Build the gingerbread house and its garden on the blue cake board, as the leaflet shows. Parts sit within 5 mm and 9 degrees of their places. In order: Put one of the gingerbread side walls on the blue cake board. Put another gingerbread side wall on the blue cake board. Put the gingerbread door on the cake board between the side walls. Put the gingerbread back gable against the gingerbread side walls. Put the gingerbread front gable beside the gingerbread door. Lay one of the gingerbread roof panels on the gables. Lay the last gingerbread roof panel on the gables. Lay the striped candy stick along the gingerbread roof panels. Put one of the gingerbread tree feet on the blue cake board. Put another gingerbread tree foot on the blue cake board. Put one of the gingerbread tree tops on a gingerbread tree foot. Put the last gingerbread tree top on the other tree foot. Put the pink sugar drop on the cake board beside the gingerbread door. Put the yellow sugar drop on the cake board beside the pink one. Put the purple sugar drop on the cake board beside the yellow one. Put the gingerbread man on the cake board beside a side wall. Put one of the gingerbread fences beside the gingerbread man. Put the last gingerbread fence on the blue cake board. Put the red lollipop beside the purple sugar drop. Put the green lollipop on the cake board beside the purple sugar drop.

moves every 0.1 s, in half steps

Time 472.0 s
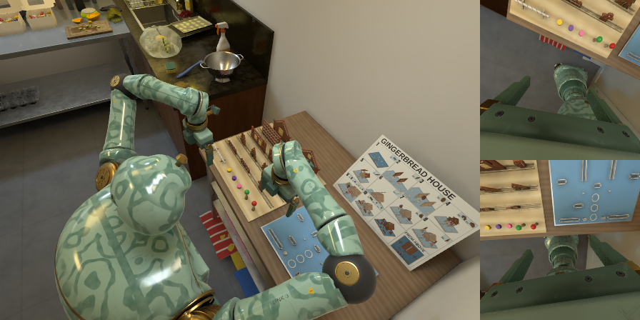C551 R534676352500600500562500421110e555623282 L471669394500600500562500421110e408628428

hold
R500496498 L498496498
R498488498e496488499 L498488498e495482495
R498476498e493476497 L498478498e492468491
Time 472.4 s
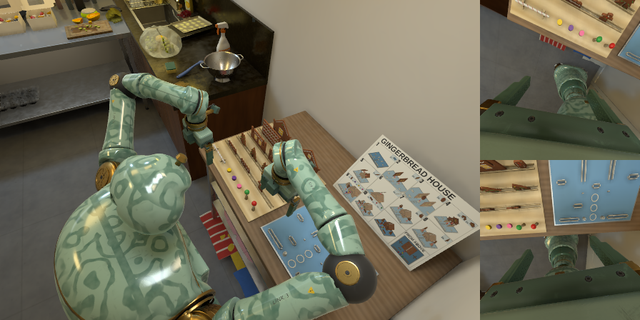C551 R534675352500600500562500421110e555623282 L471668394500600500561500421110e408626428

R498466498e489466496 L498468498e492460489
R498460498e489462496 L497460496e494458489
R500452498e487454495 L500452498e494452489
R500450498e487452495 L500448500e494448489
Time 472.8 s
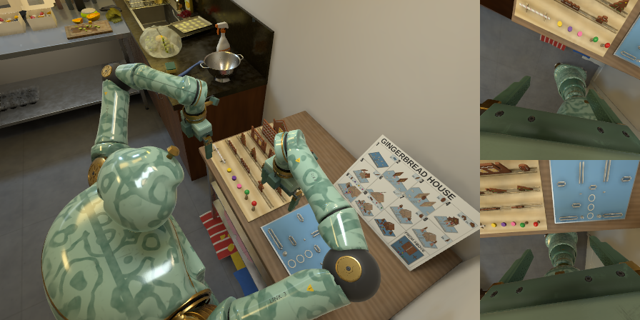C551 R534665351500600500562500421110e552614281 L471659393500600500562500421110e406617425

R498452498502500498500e487454496 L498452498e494450489
R498460500e489458496 L498460498e495456493
R500458500e489456498 L500458500e495456493
R500456500e489456498 L500456500e495454493
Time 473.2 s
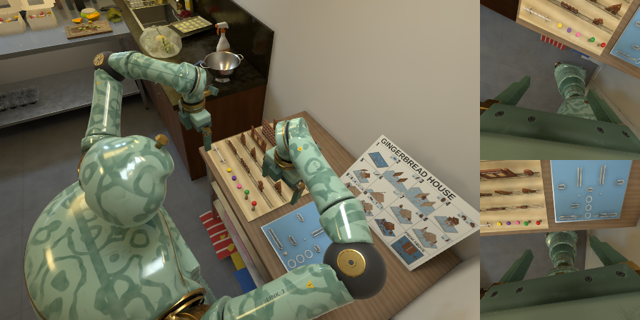C551 R534656352501600501562500421110e549604280 L471649393500600500561500421110e405607424

R500454498e489456498 L500454500e495452493
R500456498e489454498 L500456498e495452493
R500458500e491456498 L500458498e496454493
R500458500e491458498 L500458500e496456493
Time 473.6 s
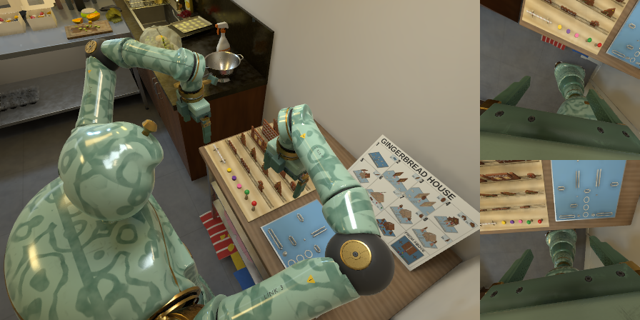C551 R534647352501600501562500421110e547595280 L471640393500600500562500421110e404597422

R500462500e493460497 L500462500e497460495
R500460500e492460500 L500460500e497458495
R500460500e494460499 L500460500e497458495
R500458498e494458499 L500458500e497456495
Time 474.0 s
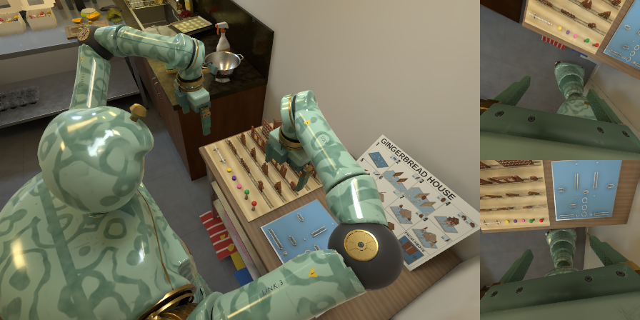C551 R534638352501600501562500421110e545586280 L471632393500600500562500421110e404588421

R500458498e494456499 L500458500e497456495
R500458500e494458499 L500456500e497456495
R500460500e494460499 L500458498e497456495
R500460500e494460499 L500462498e497458496
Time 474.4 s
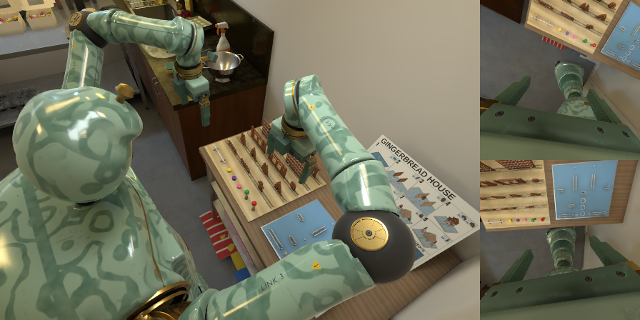C551 R534630352501600501562500421110e544577279 L471623393500600500562500421110e403578419

R500460500500500502500e494460499 L500462500e497458496
R498462500e496460501 L498462500e497458496
R500460498e496458501 L498458500e497456496
R500458500e496458501 L500458500e499454496
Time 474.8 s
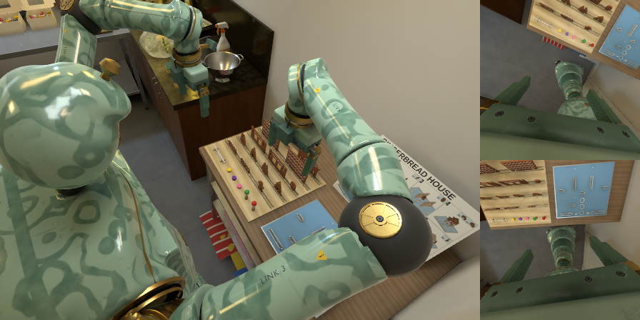C551 R534621352500600501562501421110e543569279 L471614394500600500562500421110e403569419

R500464500e498460500 L500466498e500458498
R500476500e498470502 L500476498e500466500
R500486498 L500486500e500480498
hold
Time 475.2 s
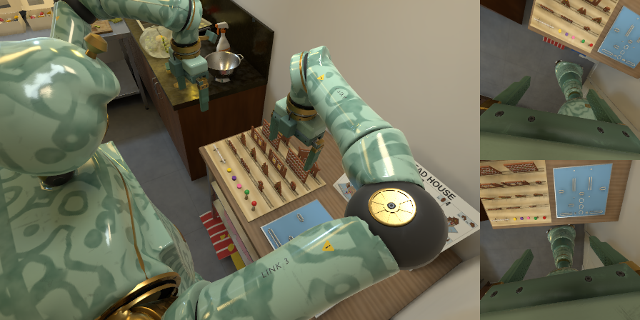C551 R534617352500600501562501421110e543562279 L471610394500600500562500421110e403562418

hold
R500498500
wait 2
B500500501
L500498500 B502502504
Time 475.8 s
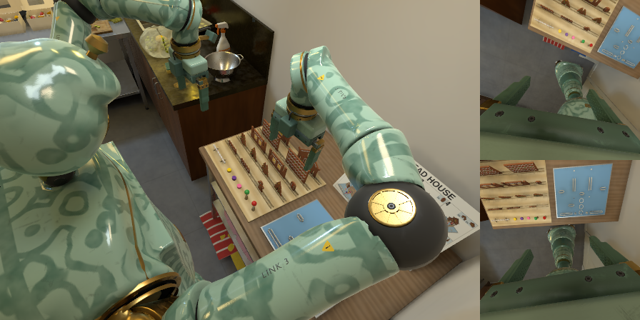C551 R534617352500600501562501421110e543562279 L471610394500600500562500421110e403562418

B505504510
B508507517
B511509523
B514512528
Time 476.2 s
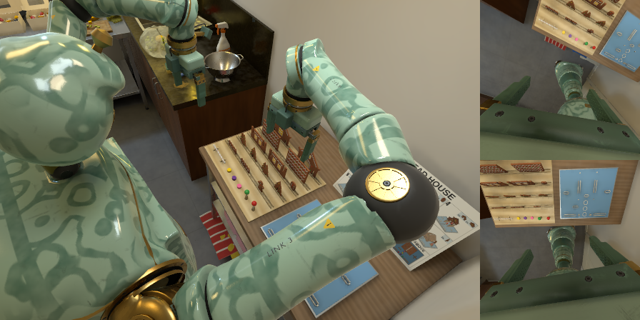C551 R533617360500600501565501424110e544562288 L468610399500600500565500424110e398562421

B516514534
B518516539
B520518544
B522520549
